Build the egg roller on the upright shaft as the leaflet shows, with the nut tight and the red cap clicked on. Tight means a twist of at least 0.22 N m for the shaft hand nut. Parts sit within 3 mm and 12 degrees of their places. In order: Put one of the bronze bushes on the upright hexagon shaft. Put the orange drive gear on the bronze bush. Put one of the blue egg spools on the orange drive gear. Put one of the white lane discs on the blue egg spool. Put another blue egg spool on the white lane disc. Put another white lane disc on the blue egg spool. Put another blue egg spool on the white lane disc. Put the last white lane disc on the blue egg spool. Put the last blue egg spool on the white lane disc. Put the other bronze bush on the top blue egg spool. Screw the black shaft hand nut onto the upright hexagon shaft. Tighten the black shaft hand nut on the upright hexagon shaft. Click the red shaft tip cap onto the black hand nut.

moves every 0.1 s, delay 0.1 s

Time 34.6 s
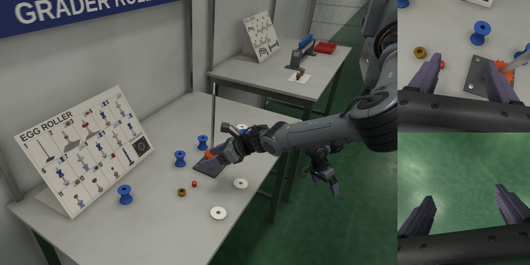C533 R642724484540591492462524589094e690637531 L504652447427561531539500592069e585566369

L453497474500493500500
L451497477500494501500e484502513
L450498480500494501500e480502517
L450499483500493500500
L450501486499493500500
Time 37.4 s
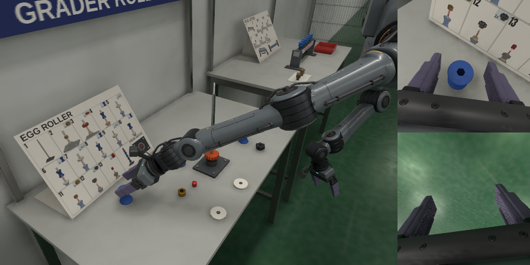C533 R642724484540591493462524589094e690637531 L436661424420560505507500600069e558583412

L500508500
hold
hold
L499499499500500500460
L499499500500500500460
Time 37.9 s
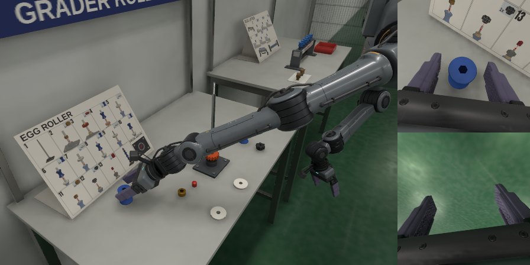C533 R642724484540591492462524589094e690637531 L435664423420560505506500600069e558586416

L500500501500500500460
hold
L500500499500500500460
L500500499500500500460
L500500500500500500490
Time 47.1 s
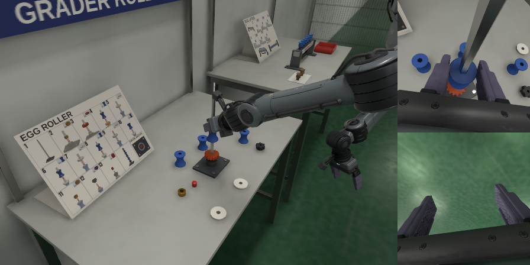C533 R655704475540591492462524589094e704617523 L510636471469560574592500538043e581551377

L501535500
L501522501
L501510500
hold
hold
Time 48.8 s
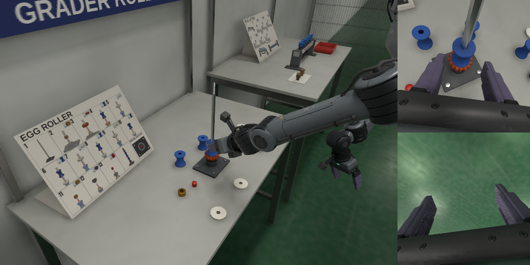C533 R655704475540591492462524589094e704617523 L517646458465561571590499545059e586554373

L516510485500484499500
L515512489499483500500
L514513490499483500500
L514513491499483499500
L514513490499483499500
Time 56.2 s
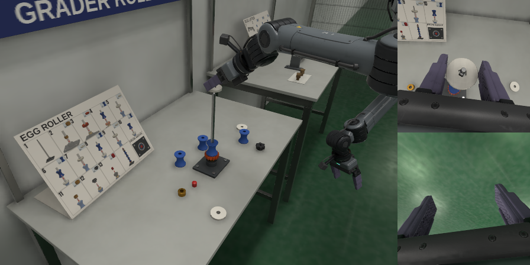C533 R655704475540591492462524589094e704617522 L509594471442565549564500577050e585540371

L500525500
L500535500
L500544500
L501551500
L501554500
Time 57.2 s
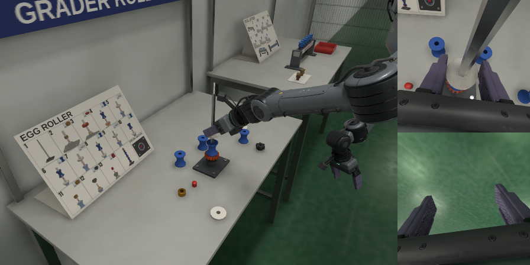C533 R655704475540591492462524589094e704617523 L509639471442565549564500577050e583557378

L501510500
L501503500
hold
hold
L501501500500500500517
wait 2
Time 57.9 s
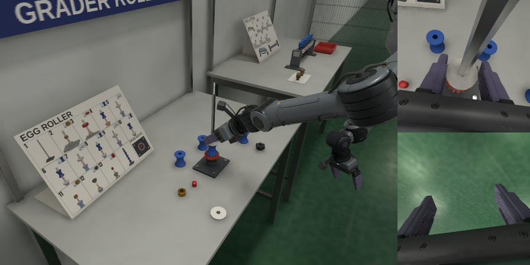C533 R655704475540591492462524589094e704617523 L509645471442565549564500577050e582560380

L500500500
hold
hold
L505497496
L514493489
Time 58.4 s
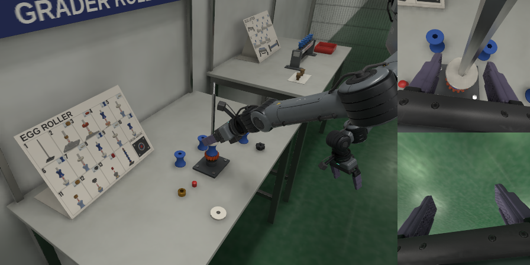C533 R655704475540591492462524589094e704617523 L509645471442565549564500577067e582560380

L518490478
L517488468500501500500
L503491466501503500500
L479499471501505500500
L461506480501506501500
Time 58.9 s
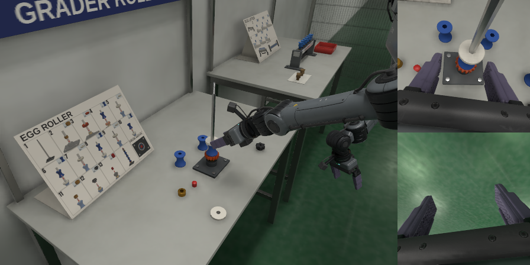C533 R656704475540591492462524589094e704617522 L516640458443565550565500576067e590554369

L455509489501506501500
L457512500501506501500
L460514514501506501500
L465515527501505501500e475516542
L471514535501505501500
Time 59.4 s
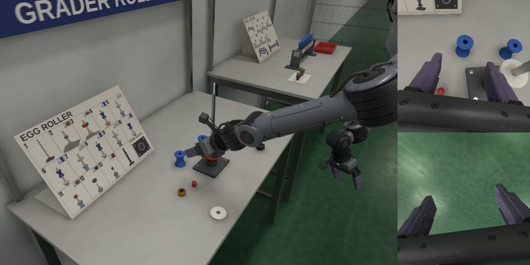C533 R656704475540591492462524589094e704617523 L493646454448563558574499567067e582559380

L477512533500504501500
L484510524500503501500
L490506514
L496503506
L499501501500500500500
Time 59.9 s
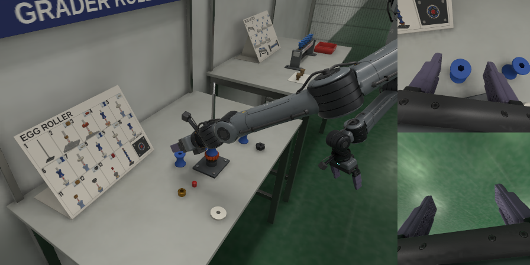C533 R655704475540591493462524589094e704617523 L482652469451562562579500562067e574566399

hold
hold
L497509504
L494518507
L495521509
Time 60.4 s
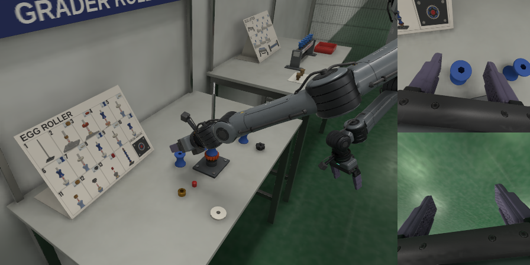C533 R655704475540591492462524589094e704617523 L481654470451562562579500562067e574568402

L496519506
L497516502
L499514500
L500508500
hold
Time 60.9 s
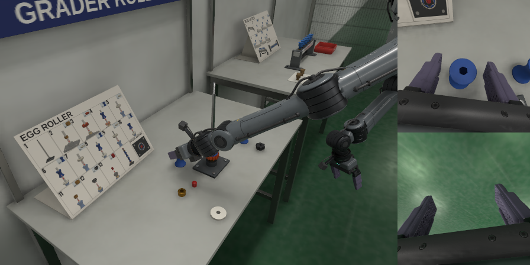C533 R655704475540591492462524589094e704617523 L479663472452562562579500562067e574575413

hold
L500500500499500500460
L500500500499500500460
L500500500500500500460
L500500500
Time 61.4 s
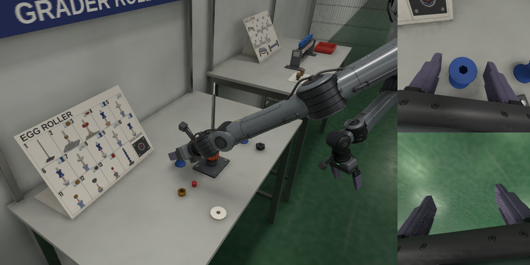C533 R655704475540591492462524589094e704617523 L479664473452562562579500562066e574576414

L500500500500500500460
L500500500500500500490
L500500500500500500490
L500500500500500500490
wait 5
L500485500
L501468500
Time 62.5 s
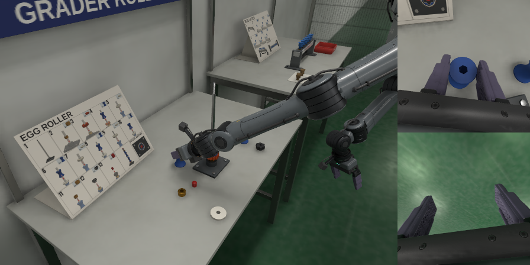C533 R656704475540591492462524589094e704617523 L479664473452562562579500562043e574576414

L501455497500499500500
L504449496
L507447497500499500500
L508447497
L507446496501499500500
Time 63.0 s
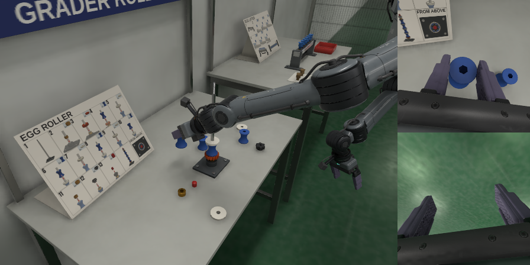C533 R655704475540591492462524589094e704617523 L482637471450562560577501563043e573560395

L507446496501498499500
L507447496
L507447496500499500500
L507447496500499500500
L507447496500499500500e507475486
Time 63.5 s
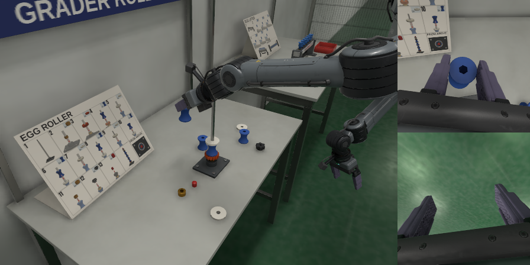C533 R655704475540591492462524589094e704617523 L486608469448561559575500566043e578546382

L508447496500498500500e508477487
L510447497
L514449498500498499500
L519452500
L530468504500498500500
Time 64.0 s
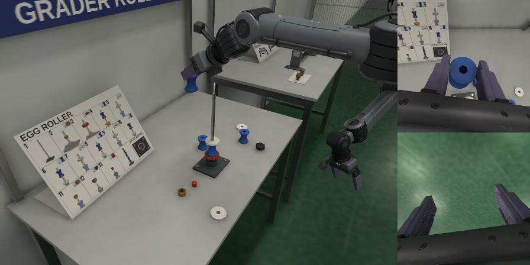C533 R655704475540591492462524589094e704617522 L492579467446562558573500568043e582535374

L539486507500498500500
L537499509
L527505508500499500500
L514505504
hold
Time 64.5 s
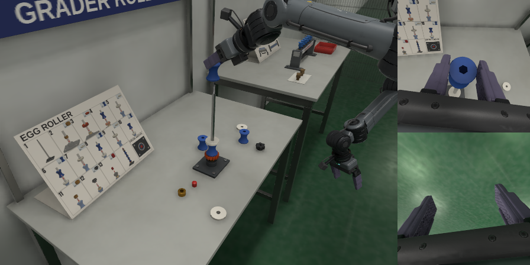C533 R656704475540591492462524589094e704617522 L509574470444562556571500570043e587534368

L500500500
hold
L500502500
L500511500500501499500
L500522500
L500526500
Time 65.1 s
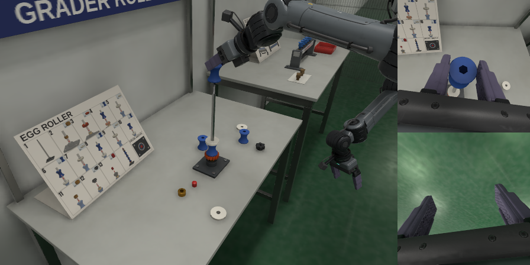C533 R655704475540591492462524589094e704617522 L510577470445562556571500570043e588534368

L501525500
L501521500
L500519500
L500524500
L500534500e498505502
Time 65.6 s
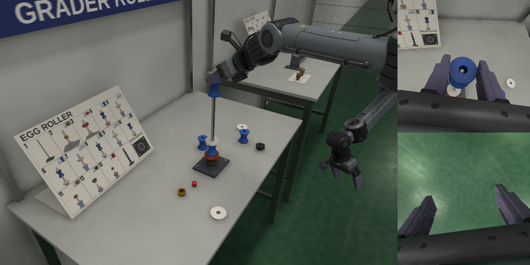C533 R655704475540591492462524589094e704617522 L510589470445562556572500570043e588538368

L500543500e497509504
L500548500
L501552500
L501552500
L501548500
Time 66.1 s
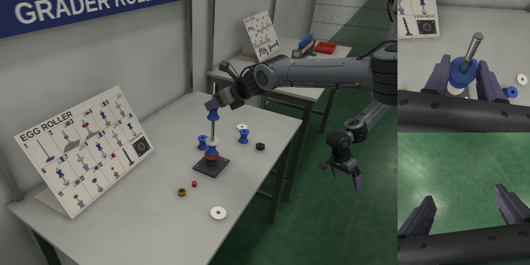C533 R655704475540591492462524589094e704617523 L510613470445562556572500570043e586545371

L501543500
L501531500
L501520501
L501509501
hold
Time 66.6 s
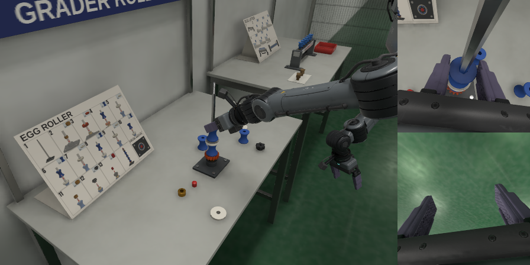C533 R655704475540591492462524589094e704617523 L510633470445562556571500570043e584553375

L501501500
hold
L501501500500501500517
hold
hold
hold
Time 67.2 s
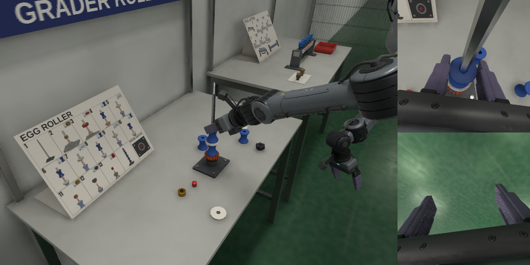C533 R655704475540591492462524589094e704617522 L510634470446562557572500569046e584553375

hold
hold
L500498499
L508495491
L517491481500499500500
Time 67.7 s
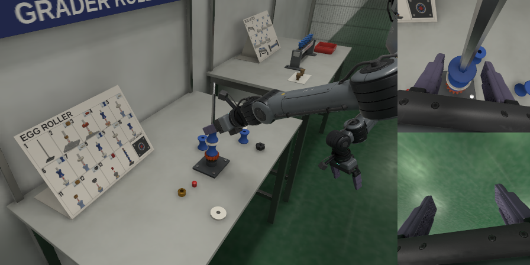C533 R655704475540591492462524589094e704617523 L511634470446562557572500569060e584553375

L523491470500497500500
L523495463500495500517
L513507459500491499500
L503519458500486499500
L497525459500484499500
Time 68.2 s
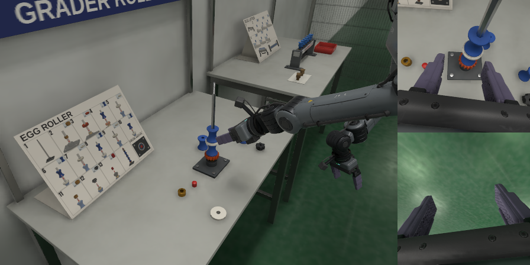C533 R656704475540591492462524589094e704617522 L520633451440563550564499577060e595548363

L495527459499483499500e503502498
L495527460499483499500
L494526461500483500500
L496528460500483500500
L496527460499483499500
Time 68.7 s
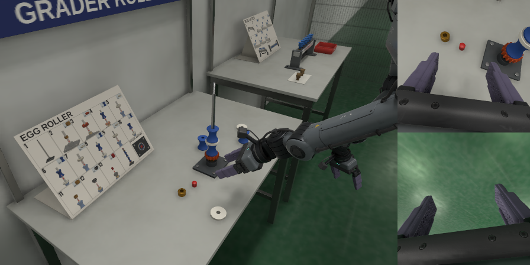C533 R655704475540591492462524589094e704617523 L517648429428564528536499593077e598551361

L496526461499483499500
L496524463499484500500
L498519472499488500500
L499512482500493499500
L499505491500496500500
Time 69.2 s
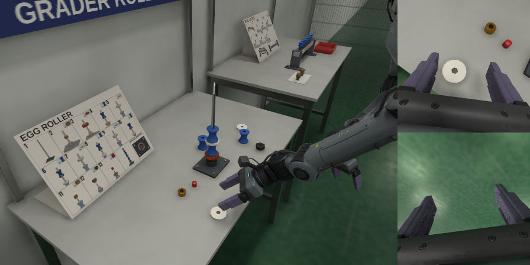C533 R656704475540591492462524589094e704617523 L516660410424565507510500600077e597556363

hold
hold
L495509500
L490518500
L490520500
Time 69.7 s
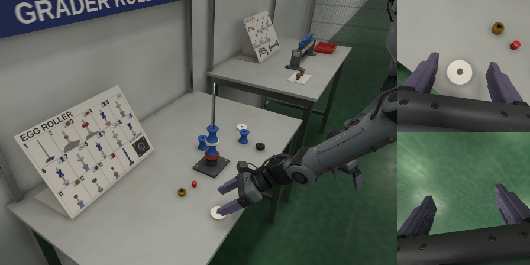C533 R656704475540591492462524589094e704617523 L514664409424565506507500600077e596557364

L492519500e491511513
L496517499
L498513500
L500508500
hold
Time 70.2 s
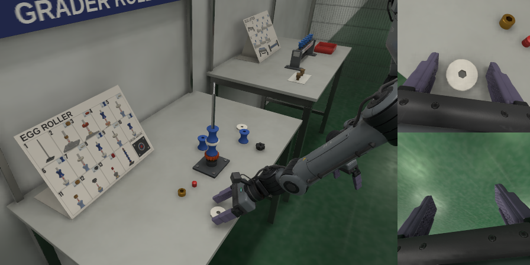C533 R655704475540591492462524589094e704617522 L511673409424564506507500600077e592564371

hold
L500500499500500500460
L500500500500500500460
L501500500500500500460
hold
L500500500500500500460
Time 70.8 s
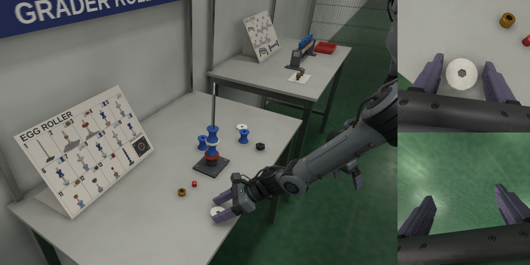C533 R655704475540591492462524589094e704617522 L511673409424564506507500600055e592564371

L500500500500500500460
L500500500500500500490
L500500500500500500490
L500500500500500500490
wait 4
L500486500
L499470502500501500500
L498459508500504500500
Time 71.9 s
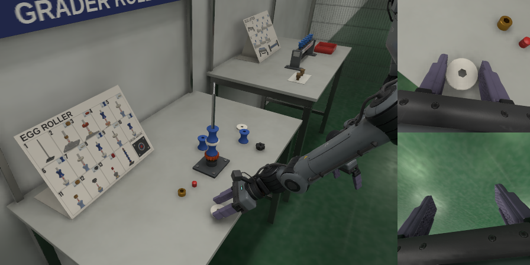C533 R656704475540591492462524589094e704617522 L511669409424564506507500600050e593563370

L499455517500507499500
L499454524500509499500
L498455527500510500500
L498455528500511500500
L499455527500511500500
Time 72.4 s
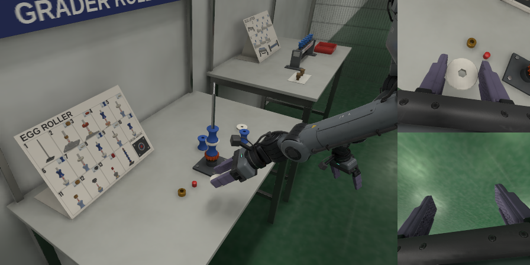C533 R655704475540591492462524589094e704617522 L511644420426565517522500598050e598550361

L499454527500511500500
L499455527500511500500
L498455527501511500500
L498455527501510500500
L499455527500510500500
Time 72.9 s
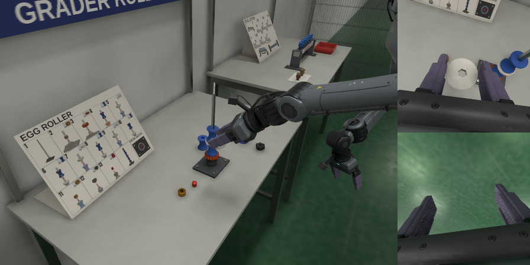C533 R655704475540591492462524589094e704617522 L510619435431564532542500591050e602543357

L500455527500511500500
L499455527500511499500
L499455529500511499500
L499456531500511500500e486491509
L499459532500512500500e483491512
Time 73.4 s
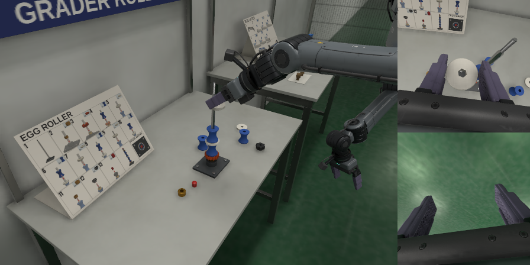C533 R655704475540591492462524589094e704617522 L510594450439565546560500580050e599539359

L499467536500512500500e479493517
L500478540500512500500
L500493536500510500500
L499506527500507500500
L500507514
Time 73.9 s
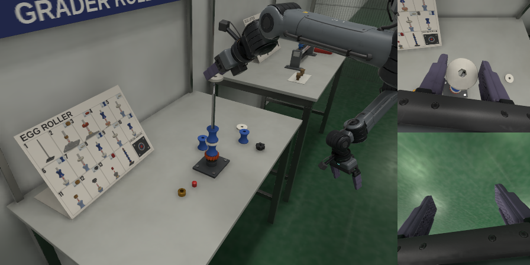C533 R655704475540591492462524589094e704617523 L509582469450565557575500566050e588536368

hold
hold
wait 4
L500500499
hold
hold
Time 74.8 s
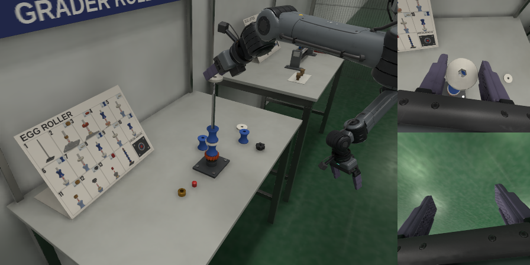C533 R655704475540591492462524589094e704617523 L510584471450565558576500565050e586537370

hold
L499509499501500500500
L499518499
L499524499
L500526500
L500523500
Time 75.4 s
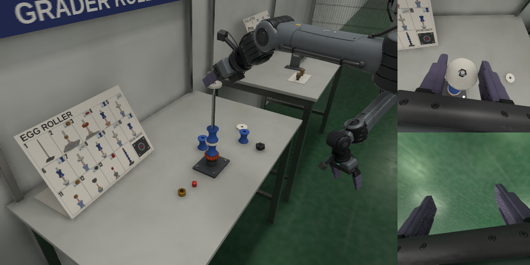C533 R656704475540591492462524589094e704617523 L509590471451565558576500565050e587539369

L500519500
L500522500
L500529500
L500540500
L500548501e496512506
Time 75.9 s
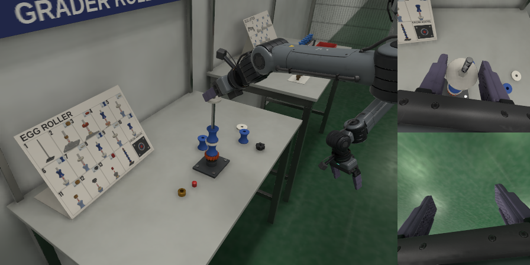C533 R655704475540591492462524589094e704617523 L509604471451565558576500565050e586543370

L500548500
L500543500
L500533500
L500521500500499501500
L500509500
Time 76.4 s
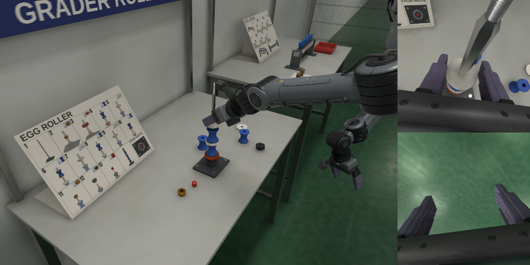C533 R656704475540591492462524589094e704617523 L509628471451564558576499565050e584551375

hold
hold
L500501500500500500517
hold
hold
hold
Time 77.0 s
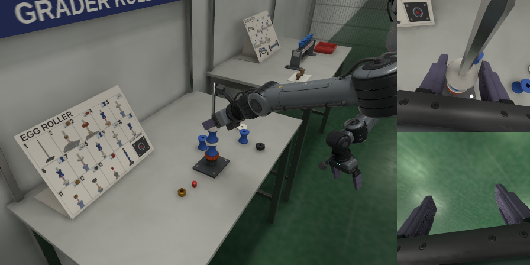C533 R655704475540591492462524589094e704617523 L509630471450564558576500565053e584552375

hold
hold
L501498499
L509494490
L518490481
L529490482499497498500
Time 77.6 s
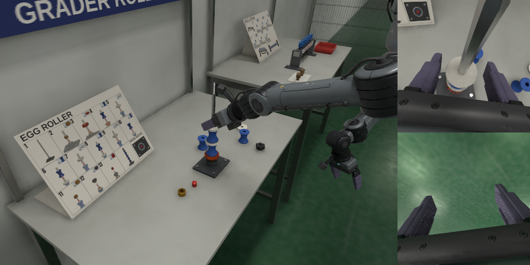C533 R655704475540591492462524589094e704617523 L511629470450564558576500565067e585551373

L536492493499493497500
L534499515499488497500
L527508534498485496500
L517514543497484496500
L508516542497483496500e467519548
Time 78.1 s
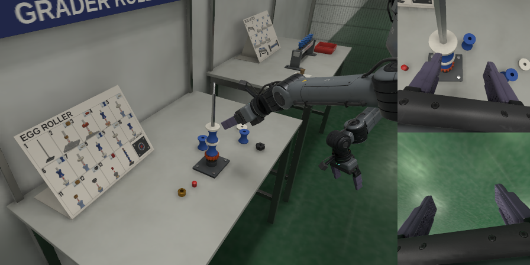C533 R656704475540591492462524589094e704617522 L527627472444568548564498577067e588551370

L496520536498483495500e469518554
L484524531498483495500
L473527525497483496500
L465528521497483496500
L461528517498484495500
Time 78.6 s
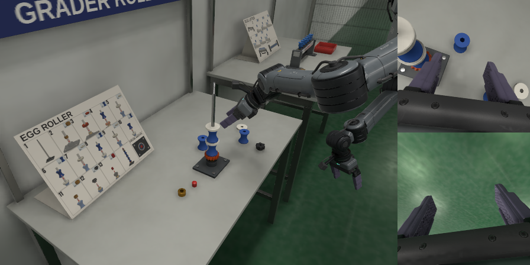C533 R655704475540591493462524589094e704617523 L522639491438575525536498593067e573562398

L462527514498485496500
L469522511498488497500
L479516508499492498500
L489508503499496499500
hold
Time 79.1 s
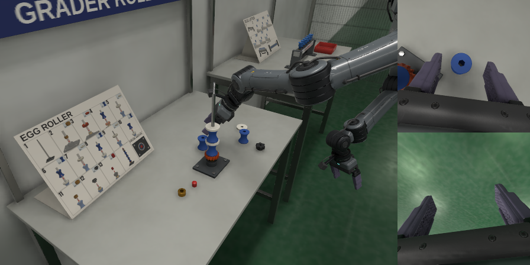C533 R655704475540591493462524589094e704617523 L505652498439579507511499599067e570570423

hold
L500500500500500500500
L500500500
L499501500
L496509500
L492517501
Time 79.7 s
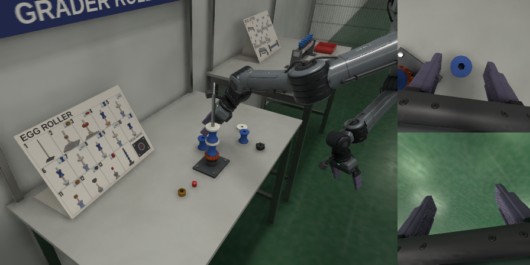C533 R655704475540591492462524589094e704617523 L503653498440579506510500599067e570571425

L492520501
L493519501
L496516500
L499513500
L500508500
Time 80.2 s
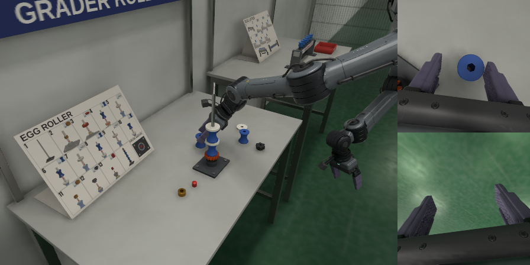C533 R655704475540591492462524589094e704617523 L500663499440580506510500599067e572574430

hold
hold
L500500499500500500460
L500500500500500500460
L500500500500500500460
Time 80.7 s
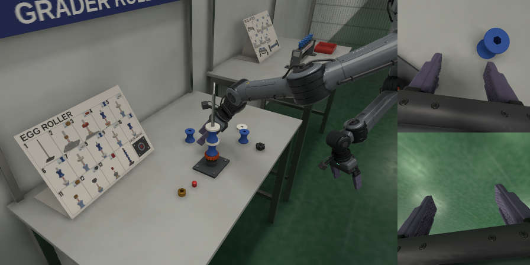C533 R655704475540591492462524589094e704617523 L500665499440580506510500599067e572575431

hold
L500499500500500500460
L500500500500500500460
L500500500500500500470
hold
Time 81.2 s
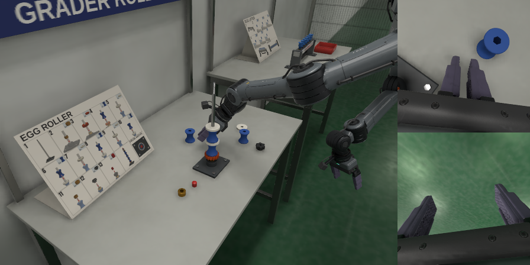C533 R655704475540591492462524589094e704617523 L500665499440579506510500599009e572575431

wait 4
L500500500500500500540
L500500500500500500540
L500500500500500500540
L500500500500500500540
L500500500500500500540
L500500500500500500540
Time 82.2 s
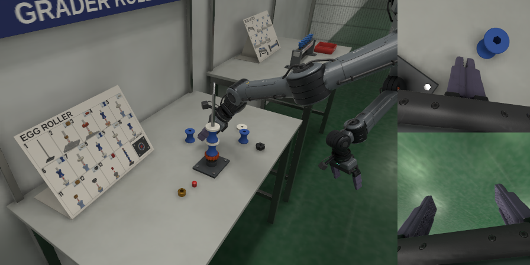C533 R655704475540591492462524589094e704617523 L500665499440580506510500599012e572575431

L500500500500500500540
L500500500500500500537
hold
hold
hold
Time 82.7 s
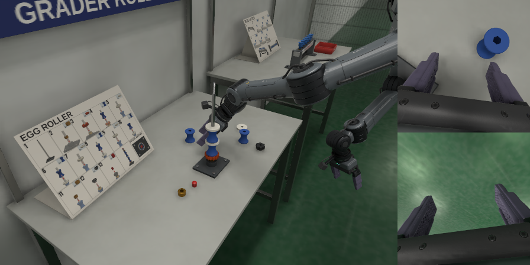C533 R655704475540591492462524589094e704617523 L500665499440580506510500599078e572575431

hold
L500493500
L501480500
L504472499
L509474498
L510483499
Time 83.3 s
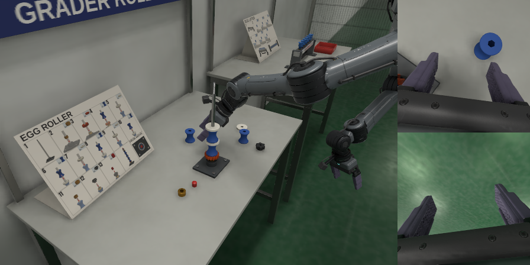C533 R655704475540591492462524589094e704617523 L501657498440579506510500599078e571572427

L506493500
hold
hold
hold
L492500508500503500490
